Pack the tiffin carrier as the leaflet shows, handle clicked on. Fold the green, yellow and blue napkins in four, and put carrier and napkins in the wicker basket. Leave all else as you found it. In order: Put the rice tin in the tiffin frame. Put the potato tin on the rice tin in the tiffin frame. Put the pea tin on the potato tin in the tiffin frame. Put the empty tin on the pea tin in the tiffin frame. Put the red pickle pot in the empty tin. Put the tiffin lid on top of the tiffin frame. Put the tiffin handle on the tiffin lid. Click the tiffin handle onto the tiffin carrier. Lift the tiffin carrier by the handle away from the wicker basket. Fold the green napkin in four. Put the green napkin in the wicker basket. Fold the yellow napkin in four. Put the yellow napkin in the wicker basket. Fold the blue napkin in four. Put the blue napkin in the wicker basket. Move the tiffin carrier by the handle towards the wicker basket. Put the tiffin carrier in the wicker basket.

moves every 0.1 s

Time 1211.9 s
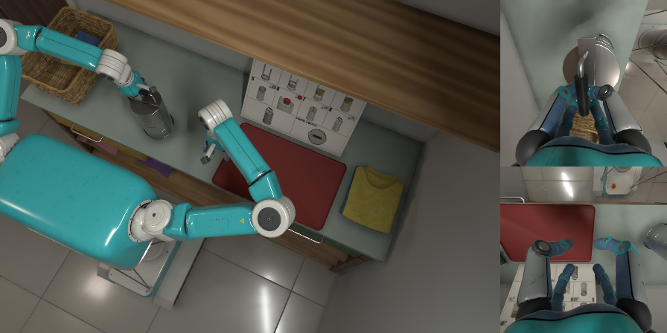C570 R477764366500600500465500594046t500470623i530500623m500530624r470500623e513726304 L409767419509598519538514408000t500505623i506500624m500495622r495500622e335706426

L499485497t500464465i455500445m500540451r541500449
L499487498i455500445r541500449
L500490498
Lt500464465
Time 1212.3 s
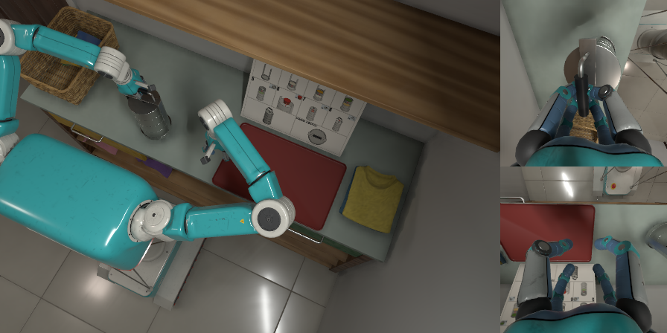C570 R477764366500600500465500594046t500470623i530500623m500530624r470500623e513726304 L409765419509598519538514408000t500505623i505500624m500495622r495500622e335705425

Li454500445
L499495499t500463465r542500448
hold
hold
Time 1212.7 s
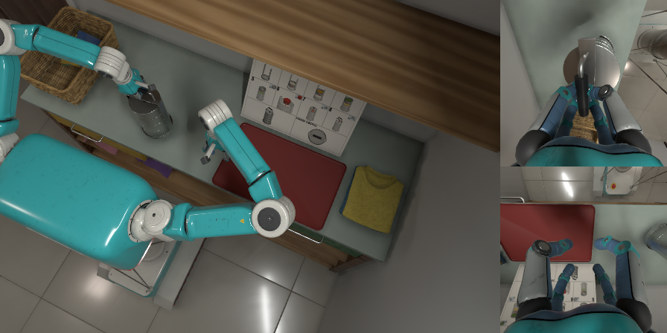C570 R477764366500600500465500594046t500470623i530500623m500530624r470500623e513726304 L409765419509598519538514408000t500505623i505500624m500495622r495500622e334705425

hold
hold
hold
hold
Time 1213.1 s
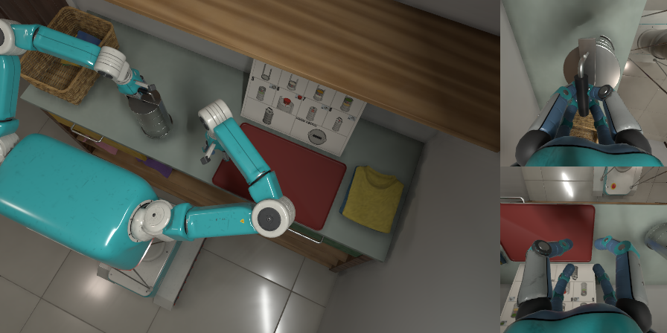C570 R477764366500600500465500594046t500470623i530500623m500530624r470500623e513726304 L409765419509598519538514408000t500505623i505500624m500495622r495500622e334705425

hold
hold
hold
Li454500445
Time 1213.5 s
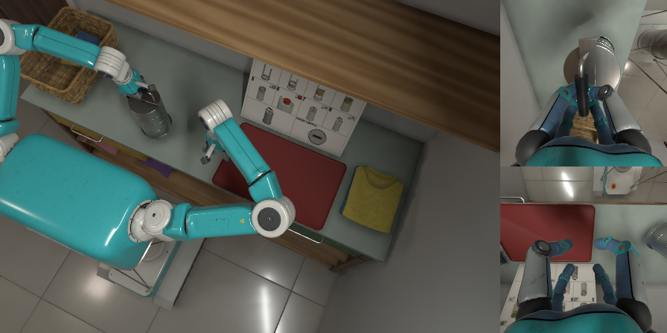C570 R477764366500600500465500594046t500470623i530500623m500530624r470500623e513726304 L409765419509598519538514408000t500505623i505500624m500495622r495500622e334705425

hold
hold
hold
hold
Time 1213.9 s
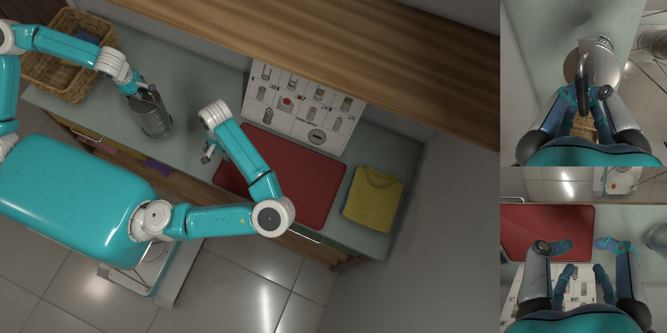C570 R477764366500600500465500594046t500470623i530500623m500530624r470500623e513726304 L409765419509598519538514408000t500505623i505500624m500495622r495500622e334705425

Lt499463464
Lt499463464
Lt499463464
Lt499463464
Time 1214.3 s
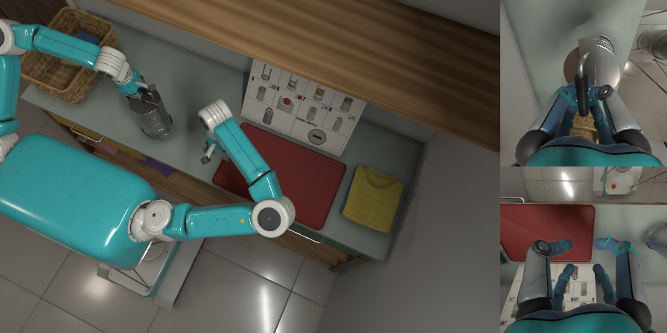C570 R477764366500600500465500594046t500470623i530500623m500530624r470500623e513726304 L409765419509598519538514408000t500505623i505500624m500495622r495500622e334705425

Lt499463464
Lt499463464
Lt499463464
Lt499463464
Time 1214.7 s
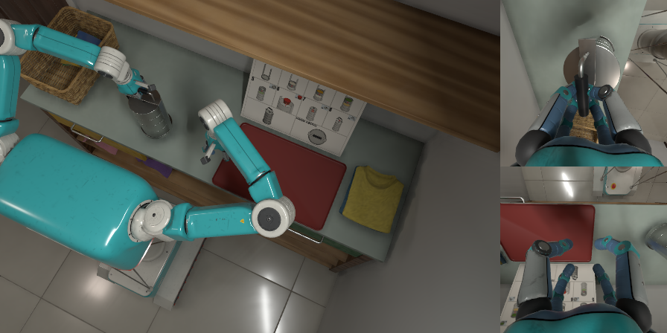C570 R477764366500600500465500594046t500470623i530500623m500530624r470500623e513726304 L409765419509598519538514408000t500505623i505500624m500495622r495500622e334705425

Lt499463464
Lt499463464
Lt499463464i454501446
Lt499463464i454501446
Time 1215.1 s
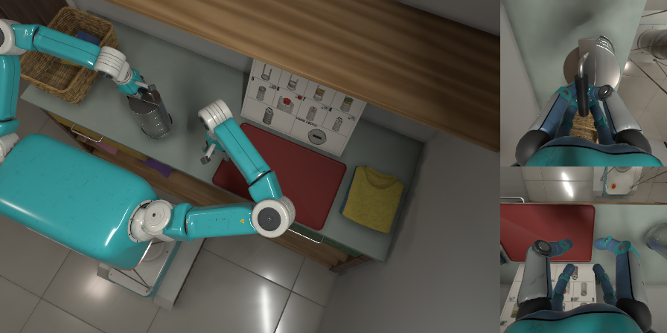C570 R477764366500600500465500594046t500470623i530500623m500530624r470500623e513726304 L409765419509598519538514408000t500505623i505500624m500495622r495500622e334705425

Lt499463464i454501446
Lt499463464i454501446
Lt499463464i454501446
Lt499463464i454501446
Lt499463464i454501446
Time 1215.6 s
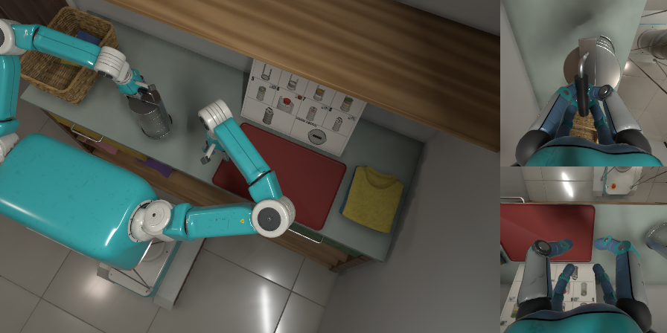C570 R477764366500600500465500594046t500470623i530500623m500530624r470500623e513726304 L409765419509598519538514408000t500505623i505500624m500495622r495500622e334705425

Lt499463464i454501446
Lt499463464i454501446
Lt499463464i454501446
Lt499463464i454501446
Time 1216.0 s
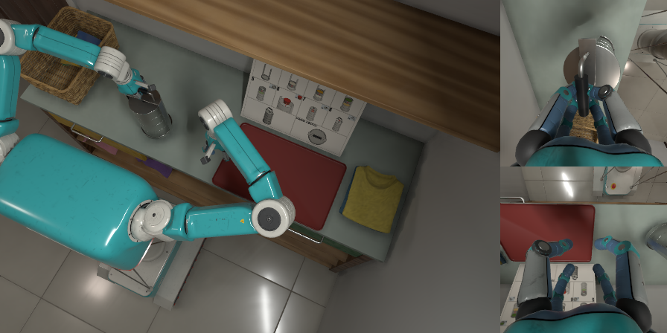C570 R477764366500600500465500594046t500470623i530500623m500530624r470500623e513726304 L409765419509598519538514408000t500505623i505500624m500495622r495500622e334705425

L499494498t499463464i454501446
L498490499t499463464i454501446r542501447
L496486499t499463464i454501446r542501447
L494482500t499463464i454501446r542501447
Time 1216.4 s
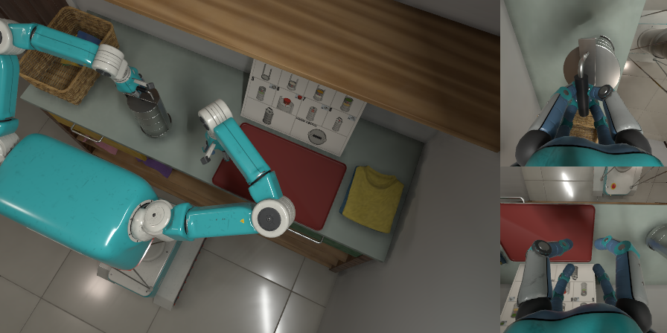C570 R477764366500600500465500594046t500470623i530500623m500530624r470500623e513726304 L408762419509598519538514408000t500505623i505500624m500495622r495500622e334704425

L493479501t499463464i454501446r542501447
L491476501t499463464i454501446r542501447e490491496
L490476502t499463464i454501446r542501447e489490496
L489477503t499463464i454501446r542501447e488492497
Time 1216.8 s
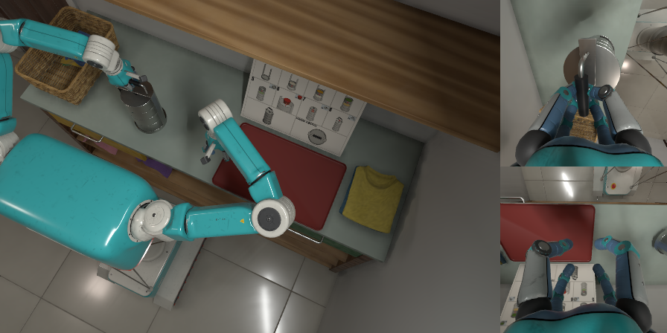C570 R477764366500600500465500594046t500470623i530500623m500530624r470500623e513726304 L405754421509598519538514408000t500505623i505500624m500495622r495500622e329701424

L488478503t499463464i454501446r542501447e487494498
L487479504t499463464i454501446r542501447e486495498
L485480504t499463464i454501446r542501447e485496499
L484482505t499463464i454501446r542501447e484497499
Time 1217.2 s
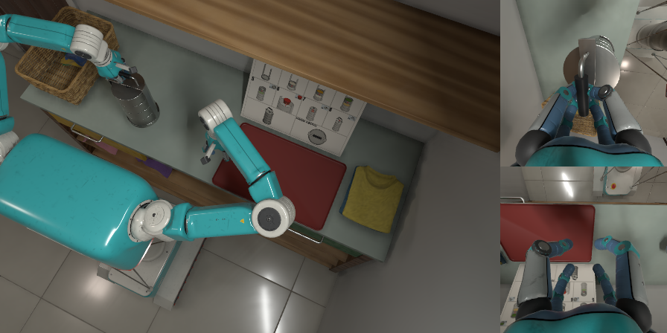C570 R477764366500600500465500594046t500470623i530500623m500530624r470500623e513726304 L399748423509598519538514408000t500505623i505500624m500495622r495500622e324699423

L483483506t499463464i454501446r542501447e483497499
L482484507t499463464i454501446r542501447e483498500
L482484506t499463464i454501446r542501447e482498500
L482485506t499463464i454501446r542501447e483498499
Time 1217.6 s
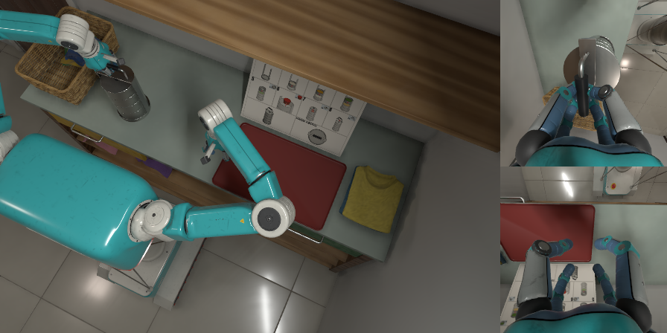C570 R477764366500600500465500594046t500470623i530500623m500530624r470500623e513726304 L391743427509598519538514408000t500505623i505500624m500495622r495500622e316699424

L482484507t499463464i454501446r542501447e483499498
L482484507t499463464i454501446r542501447e483499498
L482484507t499463464i454501447r542501447e483499498
L482484506t499463464i454501447r542501447
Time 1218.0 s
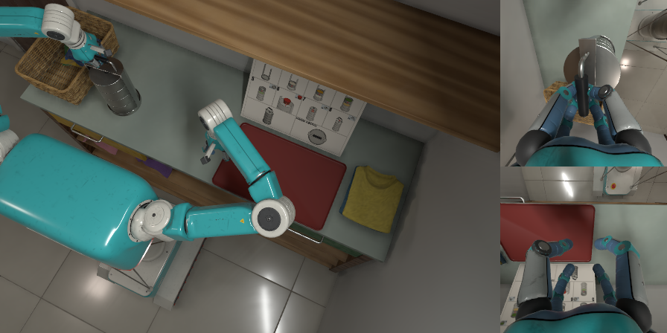C570 R477764366500600500465500594046t500470623i530500623m500530624r470500623e513726304 L384738431509598519538514408000t500505623i505500624m500495622r495500622e309698423

L482485506t498463464i454501447r542501447
L482486507t498463464i454501446r542501447
L481488507t498463464i454501446r542501447
L481489507t498463464i454501446r542501446
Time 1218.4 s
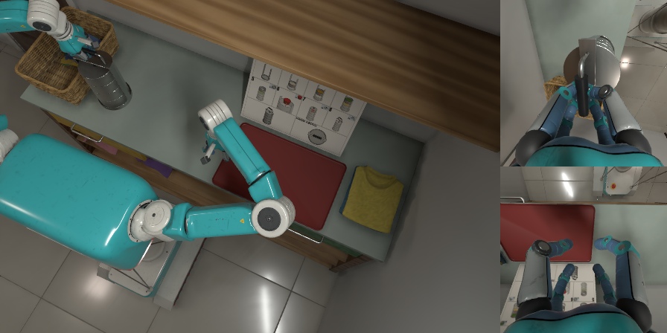C570 R477764366500600500465500594046t500470623i530500623m500530624r470500623e513726304 L376734435509598519538514408000t500505623i505500624m500495622r495500622e302699423

L480490507t498463464i454501446r542501446
L480491508t498463463i454501446r542501446
L480493508t498463464i454501447r542501447
L480494508t498463464i454501446r542501446
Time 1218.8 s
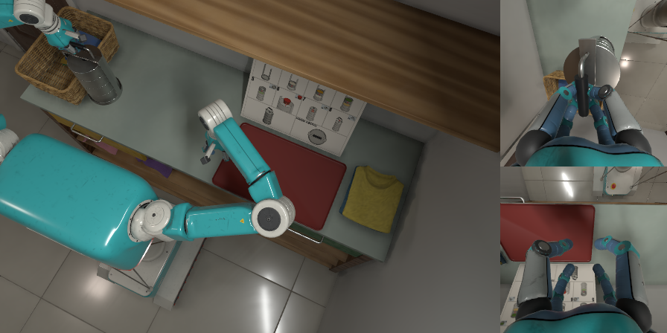C570 R477764366500600500465500594046t500470623i530500623m500530624r470500623e513726304 L368733439509598519538514408000t500505623i505500624m500495622r495500622e295701423

L480495508t498463464i454501446r542501446e482503496
L479495508t498463463i454501446r542501446e482503495
L479494507t498463463i454501446r542501446e483505496
L480495508t498463463i454501446r542501446e484506497
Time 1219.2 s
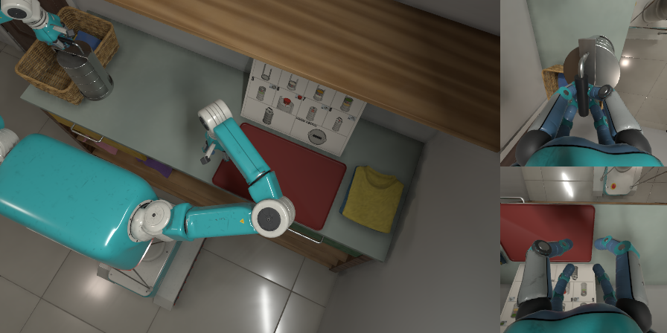C570 R477764366500600500465500594046t500470623i530500623m500530624r470500623e513726304 L359733443509598519538514408000t500505623i505500624m500495622r495500622e287703421

L480495508t498463464i454501447r542501446e485505496
L480495508t498463463i454501446r542501446e485505496
L480494507t498463463i454501446r542501446e485506496
L480495507t498463463i454501446r542501446e485506496
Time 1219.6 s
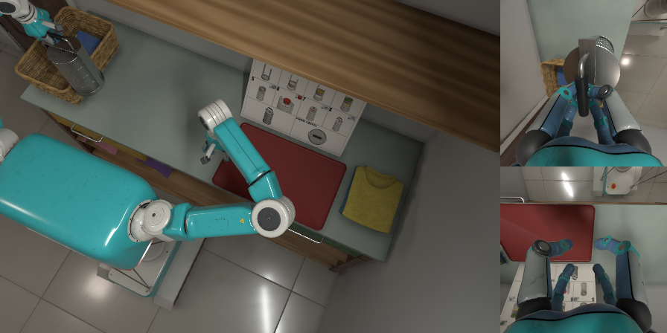C570 R477764366500600500465500594046t500470623i530500623m500530624r470500623e513726304 L350733448509598519538514408000t500505623i505500624m500495622r495500622e281706420

L480495508t498463464i454501447r542501446e486505495
L479495508t498463464i454501447r542501446
L479494508t498463464i454501447r542501446
L480495508t498463464i454501447r542501446
